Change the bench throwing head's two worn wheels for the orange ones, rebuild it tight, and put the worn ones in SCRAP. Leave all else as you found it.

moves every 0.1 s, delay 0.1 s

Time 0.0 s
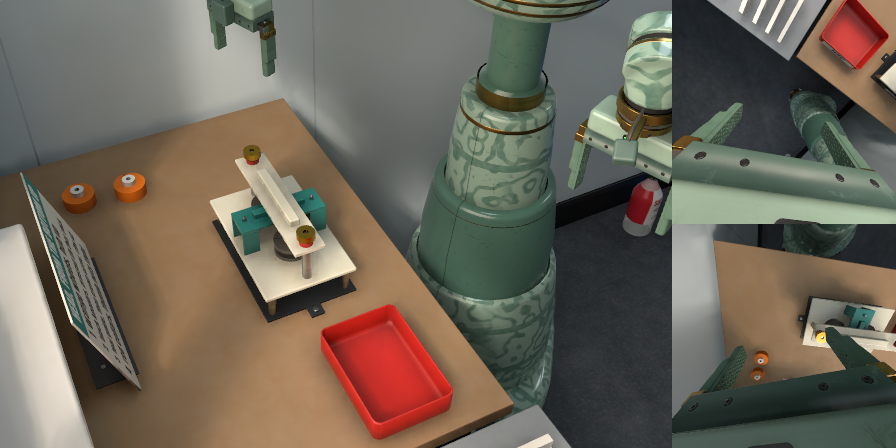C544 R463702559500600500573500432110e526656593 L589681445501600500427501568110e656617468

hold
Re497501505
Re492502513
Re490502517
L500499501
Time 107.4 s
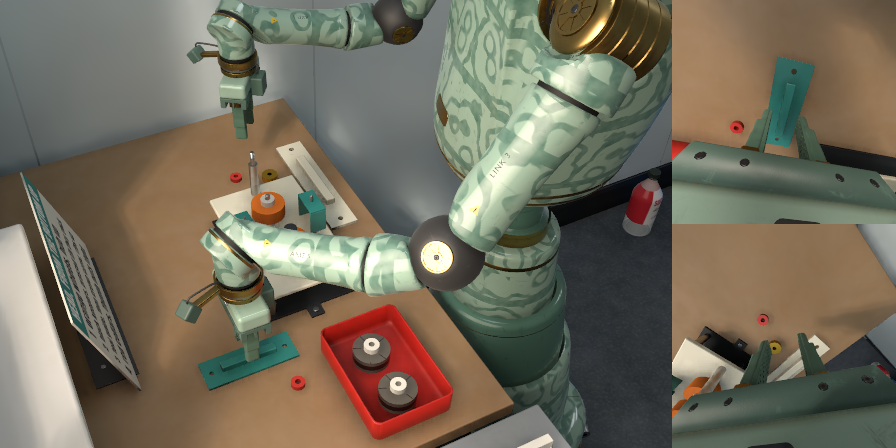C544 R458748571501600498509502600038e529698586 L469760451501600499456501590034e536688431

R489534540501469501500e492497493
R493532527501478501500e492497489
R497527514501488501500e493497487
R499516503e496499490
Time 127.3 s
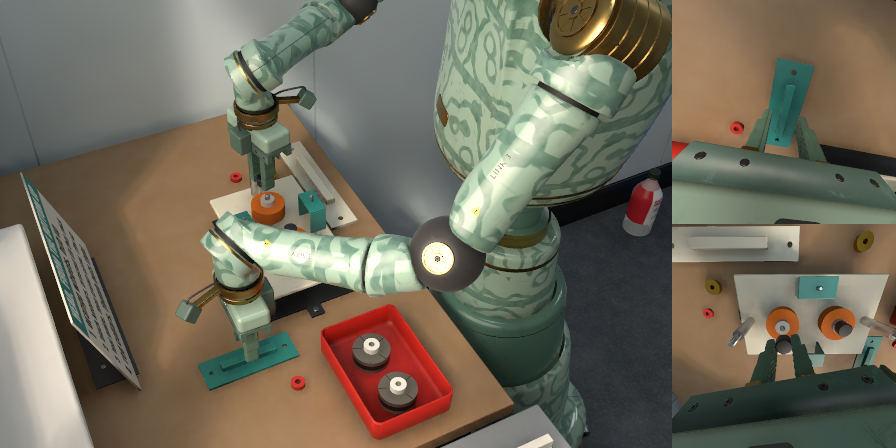C544 R472736518500600500564500423021e508685581 L469760451501600499457501590034e536688432

hold
hold
hold
R503508502501500500500 L501508501500499500500
R504515504 L502516501499499501500
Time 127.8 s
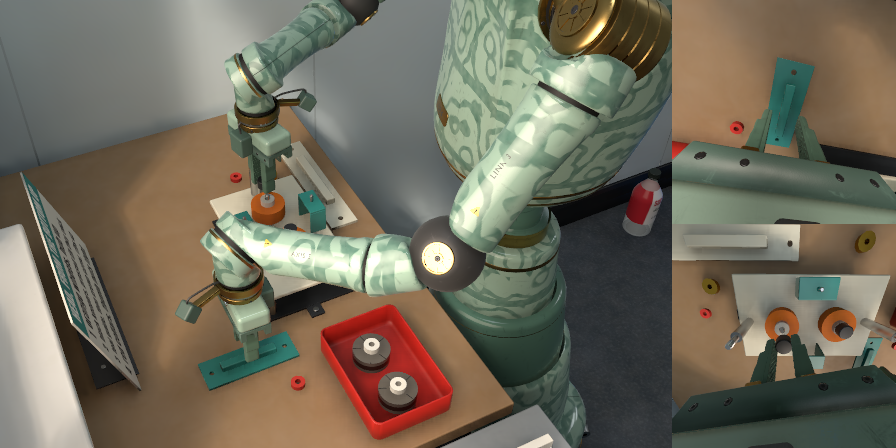C544 R472737518500600499564500423021e509685581 L469760451501600499457501590034e536688432

R503513503501500501500 L502517501
R501507502 L501513501
R501506501 L500507501
R501506500
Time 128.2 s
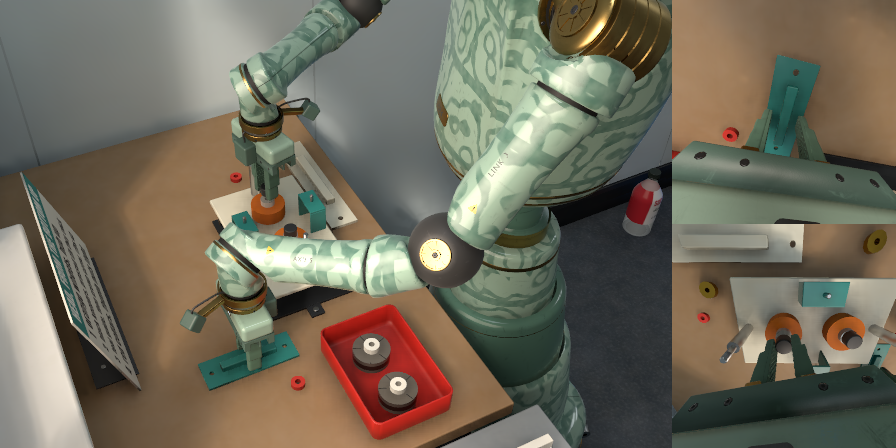C544 R473742520499600501564501423021e511686581 L469767451500600498456502590034e535689434

hold
hold
hold
L500499499500500500466
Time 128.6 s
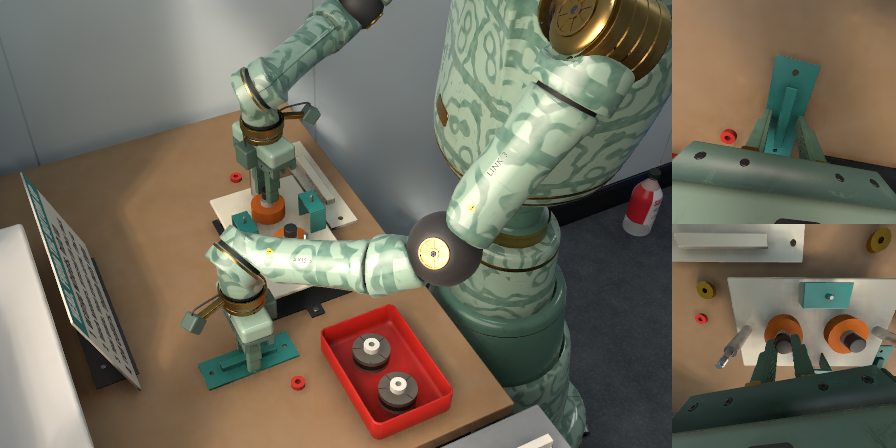C544 R473743519499600501564501423021e511687581 L469767452500600498456502590034e535689435

hold
hold
hold
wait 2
R500503500
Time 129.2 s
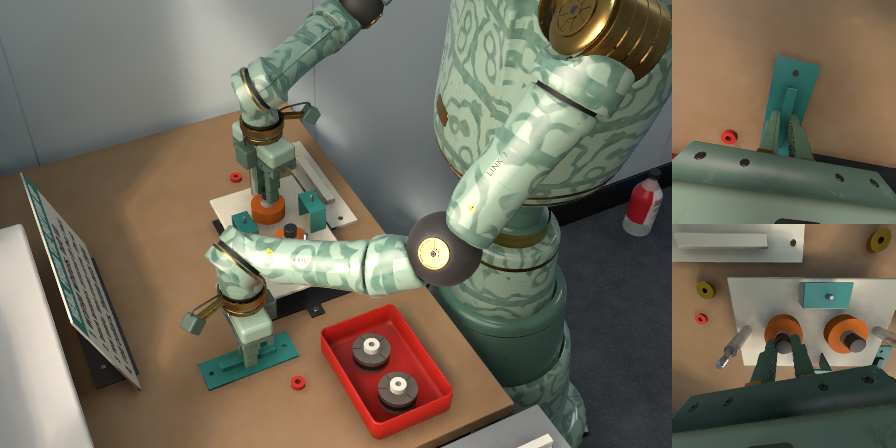C544 R473743519499600501564501423021e511687581 L469767451500600498456502590013e535689434

R500507500
R501509501
R501510500
R501511501
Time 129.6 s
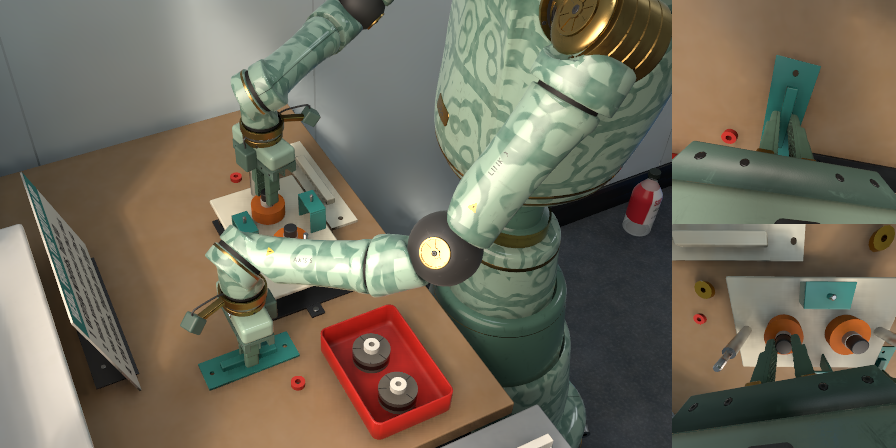C544 R472744519499600501564501423021e511687580 L469767451500600498456502590013e535689434

hold
L499501500
hold
R501509501
R501503501
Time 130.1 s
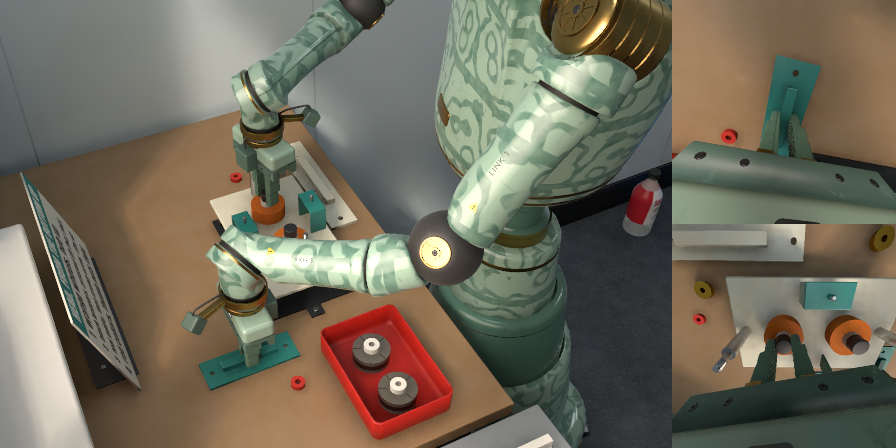C544 R473745520499600501564501423021e511687580 L470767451500600498456502590013e535689435

R501498500
R501496500
hold
hold
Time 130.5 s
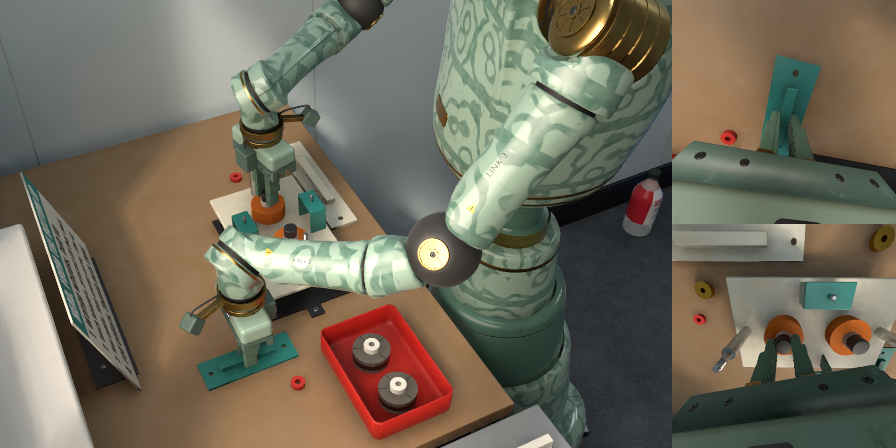C544 R473745520499600501564501423021e511687581 L469767451500600498456501590013e535689434

R501496500500500500517
hold
hold
hold
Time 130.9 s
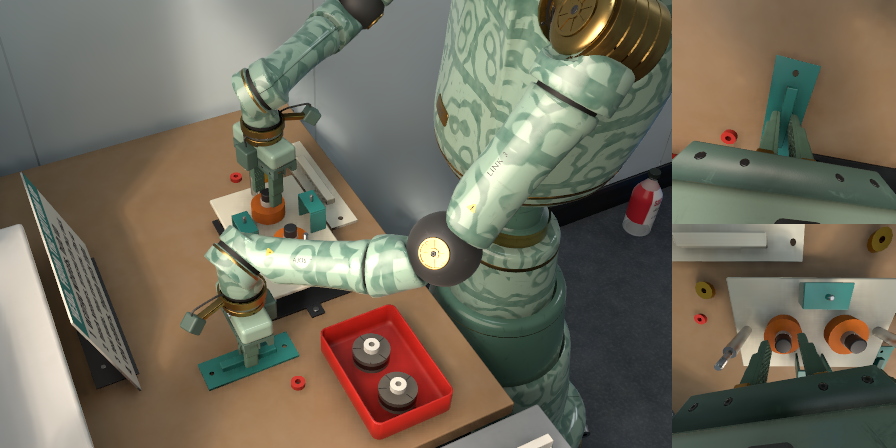C544 R473744519499600501564501423038e511687581 L469767451500600498456502590013e535689434

R500498500
R500486500
R501473498500499500500
R507471487500493500500
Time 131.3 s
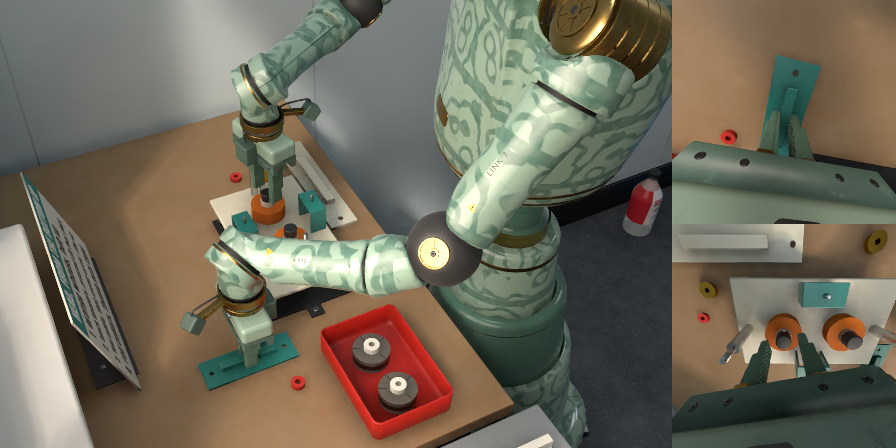C544 R473740519499600501564501423038e511687581 L469767451500600498456502590013e535689435

R513478474500486499500
R518491464500481499500
R520504460500479500500
R518515463500480500500
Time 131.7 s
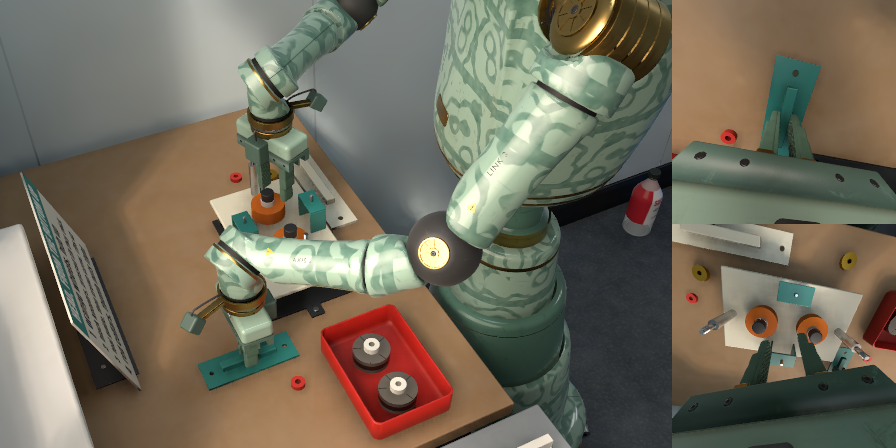C544 R478733508500600501579501439038e508684575 L469767451500600498456502590013e535689435

R514522472500485500500
R509523484500491500500
R504519495
R500511500
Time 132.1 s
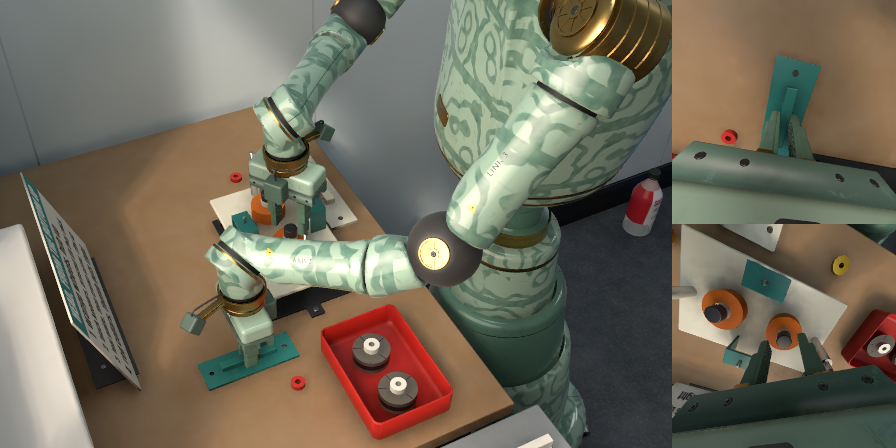C544 R483742498500600501589501455038e511685565 L469767451500600498456502590013e535689435

R500504501499501500462
hold
hold
hold
hold
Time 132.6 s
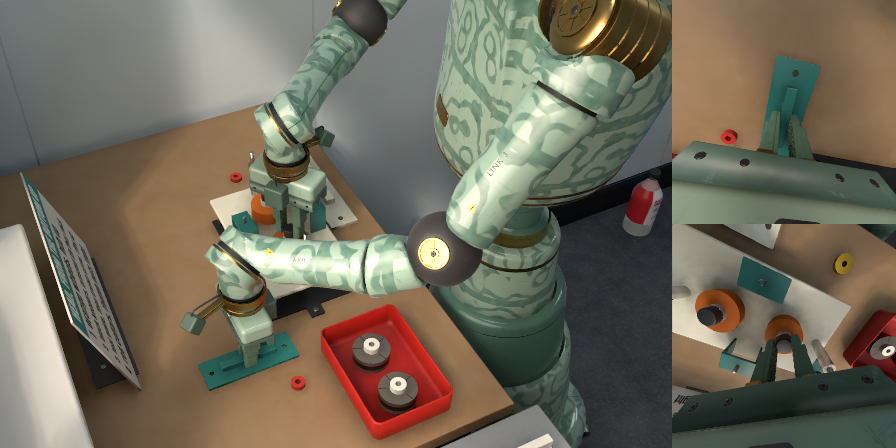C544 R483744498499600501589501454021e512686565 L469767451500600498456502590013e535689435

hold
R501498500
R501497500
hold
R501496500
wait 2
R501496500500500500517
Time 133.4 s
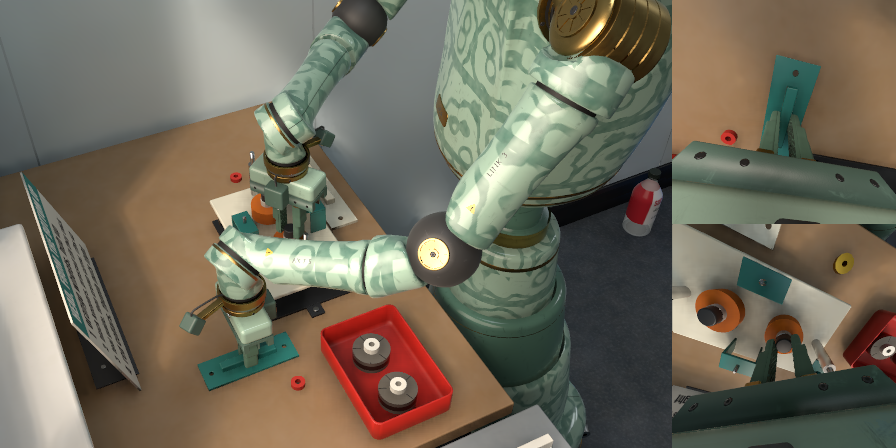C544 R483744498499600501589501454021e512686565 L469767451500600498456501590013e535689434

hold
hold
hold
R499491501500499500500 L500491501
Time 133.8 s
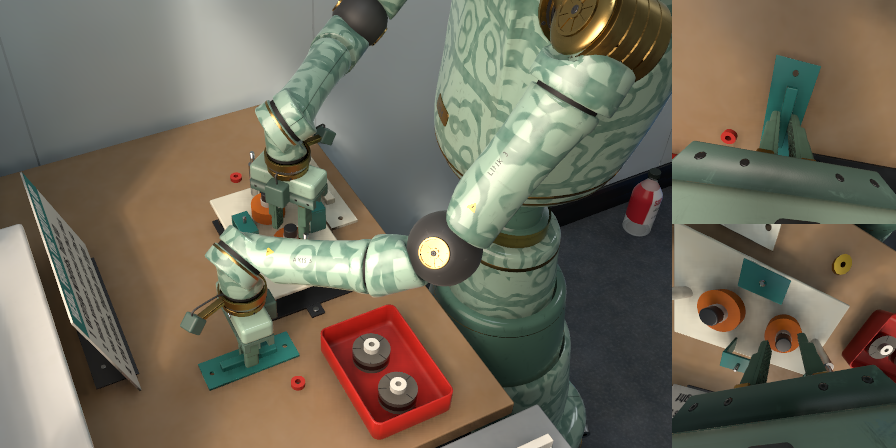C544 R483743498499600501589501454038e512686565 L469767451500600498456502590013e535689435

R500473502 L501475503
R502469515500494500497 L502460509
R504482536500484500497 L504451516
R505499553500477500500e505507551 L504447522
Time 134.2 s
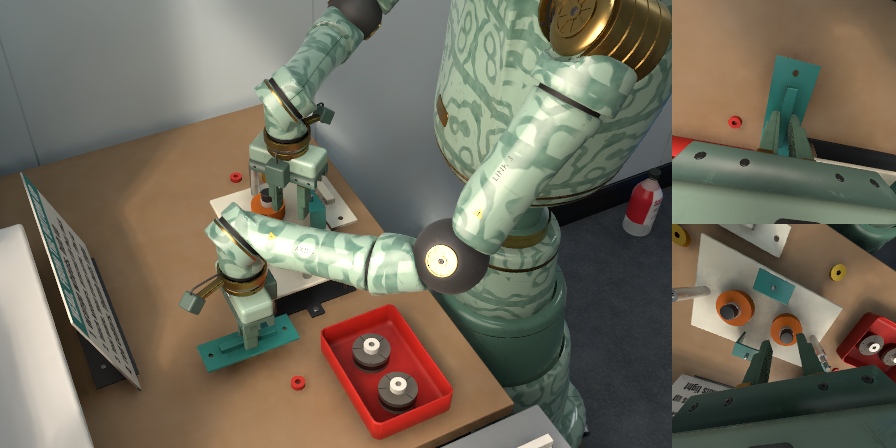C544 R484734502499600500592501460035e510685568 L470756454499600498456501590013e537689432

R506510559500475500500 L505446527
R507517558501475500500 L505447528e489492501
R507521555501476500500 L505450529501500499500
R507523553500477499500 L506462537
